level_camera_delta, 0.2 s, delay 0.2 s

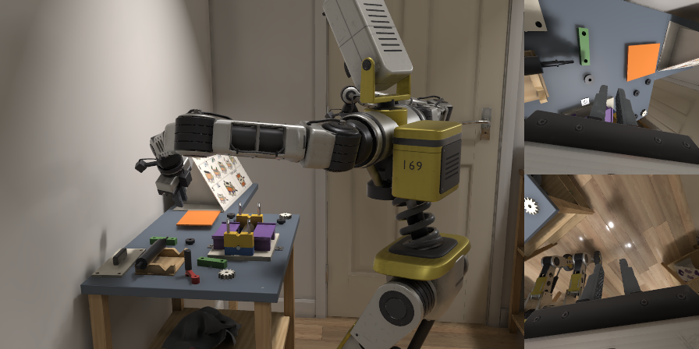R 291 325 1758, 0 100 0, 51 0 86, 28. L -237 376 1421, 7 84 54, 35 -53 77, 16. Base. Camera 511, -1 21 98, 100 2 0

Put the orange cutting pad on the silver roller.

R500500500 L507540594529483482500 B500500500
